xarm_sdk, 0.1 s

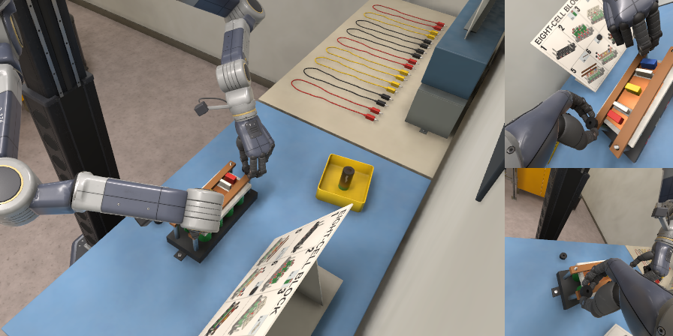R 460 -123 115, 0 0 -100, -69 72 0, 18, tips 14 30 124, 24 63 125, 6 63 125, -10 40 59, -21 40 54. L 461 98 115, -1 1 -100, -91 42 1, 18, tips 16 -30 124, 24 -64 125, 6 -62 125, -10 -40 59, -21 -40 54. Base. Camera 830 -519 889, -34 59 -73, 83 55 5
right.set_servo_cartesian([460.0, -122.8, 114.7, -179.7, 0.0, -136.2])
right.set_gripper_position(158)
right.move_thumb(14.5, 30.1, 124.3)
right.move_index(24.3, 63.0, 125.0)
right.move_middle(6.2, 62.9, 124.9)
right.move_ring(-9.6, 40.2, 59.3)
right.move_little(-21.1, 39.9, 53.9)
left.set_servo_cartesian([460.8, 98.5, 114.7, 179.2, 0.5, -114.7])
left.set_gripper_position(157)
left.move_thumb(15.7, -30.3, 123.9)
left.move_index(23.5, -64.0, 124.8)
left.move_middle(5.8, -62.2, 125.3)
left.move_ring(-9.7, -40.1, 59.2)
left.move_little(-20.9, -40.4, 53.8)
base.move(0.0, 0.0, 0.0)

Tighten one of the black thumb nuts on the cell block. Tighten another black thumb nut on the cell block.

right.set_servo_cartesian([459.2, -121.4, 115.6, -179.9, -0.1, -156.4])
right.set_gripper_position(27)
right.move_thumb(16.5, 43.5, 120.4)
right.move_index(22.3, 55.8, 123.0)
right.move_middle(6.1, 58.5, 123.1)
right.move_ring(-9.7, 40.8, 57.5)
right.move_little(-21.1, 40.9, 52.0)
left.set_servo_cartesian([462.9, 97.4, 116.7, 179.7, 0.0, -134.9])
left.set_gripper_position(25)
left.move_thumb(15.2, -42.2, 120.7)
left.move_index(22.8, -58.0, 123.1)
left.move_middle(5.6, -55.7, 122.7)
left.move_ring(-9.7, -40.6, 57.4)
left.move_little(-20.6, -40.9, 52.8)
base.move(-0.1, 0.0, 0.0)
